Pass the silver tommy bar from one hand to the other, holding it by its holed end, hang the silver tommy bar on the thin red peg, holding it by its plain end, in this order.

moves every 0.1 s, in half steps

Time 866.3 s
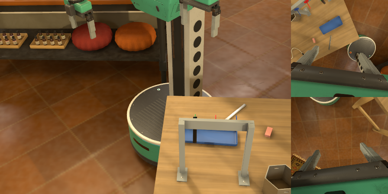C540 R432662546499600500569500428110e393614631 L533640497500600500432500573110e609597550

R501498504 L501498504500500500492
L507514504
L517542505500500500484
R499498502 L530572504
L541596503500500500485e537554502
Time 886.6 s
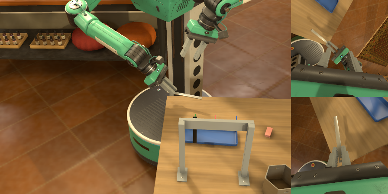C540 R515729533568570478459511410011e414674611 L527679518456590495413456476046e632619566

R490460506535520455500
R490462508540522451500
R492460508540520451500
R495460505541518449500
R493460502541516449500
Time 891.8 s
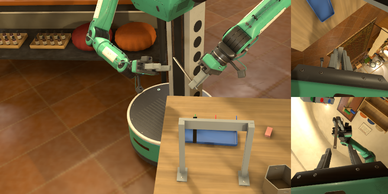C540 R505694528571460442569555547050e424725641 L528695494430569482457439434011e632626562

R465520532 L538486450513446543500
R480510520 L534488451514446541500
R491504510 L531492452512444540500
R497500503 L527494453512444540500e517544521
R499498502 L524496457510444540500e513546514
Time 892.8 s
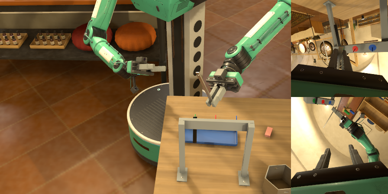C540 R501696531571460442569555547050e420727647 L539694469445525420572465440011e636639565

L499514473504442540500
L494516476502444538500
L489516480501450535500
L487516480499460529500
L488514476497476518500
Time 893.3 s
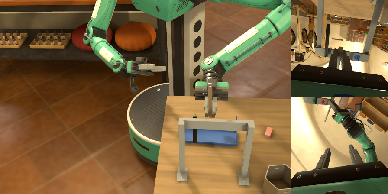C540 R501696531571460442569555547050e420727646 L538700461484514402599498483011e625647546

L491510479500490508500
hold
L499496502
L499496504498500499500
hold
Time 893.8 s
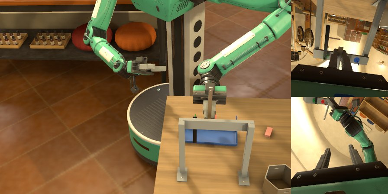C540 R501696531571460442569555547050e420727647 L537701459486514402599500486011e622649542

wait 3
L503496503
hold
L501496502
hold
hold
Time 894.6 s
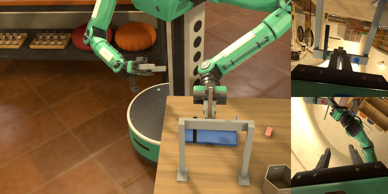C540 R501696531571460443569555547050e420727647 L538701459486514402599500486011e622648542

L505522497
L511550489
L515570483
L516572479
L510550478
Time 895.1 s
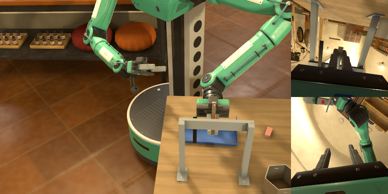C540 R501696531571460442569555547050e420727647 L540715455486513402599500486011e617650536

L502524478
L498508483
L497500487
L497498487
L497498489
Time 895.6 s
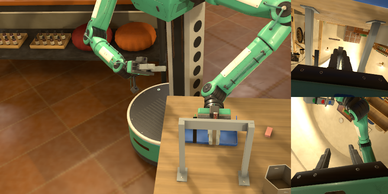C540 R501696531571460442569555547050e420727647 L540719449486514402599500486011e614652533

L499498489
L499498487
L497500487
L497502489
L498500493
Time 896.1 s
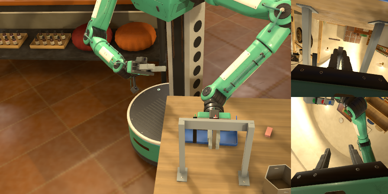C540 R501696531571460442569555547050e420727647 L540720445486514402599500486011e612653532

hold
hold
L501496504
L501496504500500500519
hold
hold
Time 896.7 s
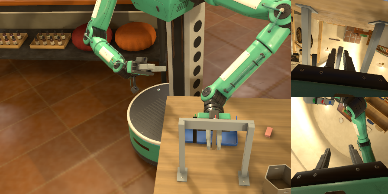C540 R501696531571460443569555547050e420727647 L540720445486514402599500486030e612653532

hold
L500496506500500500506
L504492524
L506482547499500502509
L509464569
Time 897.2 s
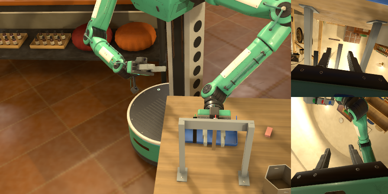C540 R501696531571460443569555547050e420727647 L540718450486514402599500486045e614651534

L512448580500500500504
L511444575e541484546
L508446562e536488545
L505458543e526492534
L502472530
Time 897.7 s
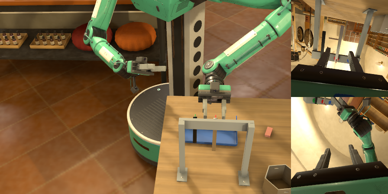C540 R501696531571460443569555547050e420727647 L543706466486514402599500486049e625647546

L500484516
hold
L501496502
hold
hold
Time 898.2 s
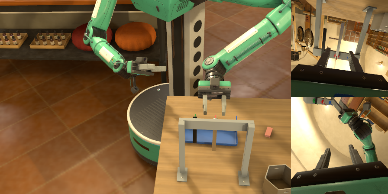C540 R501696531571460443569555547050e420727646 L543704469486514402599500486049e626646547

hold
hold
hold
hold
hold
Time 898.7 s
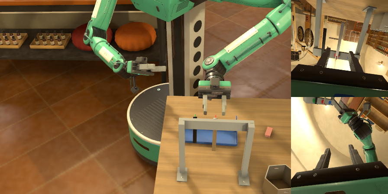C540 R501696531571460443569555547050e420727646 L543704469486514402599500486049e626646547

hold
hold
hold
hold
hold
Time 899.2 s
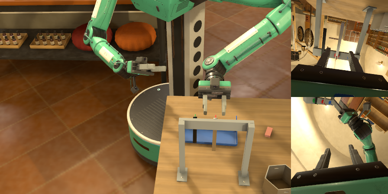C540 R501696531571460443569555547050e420727646 L543704469486514402599500486049e626646547

done
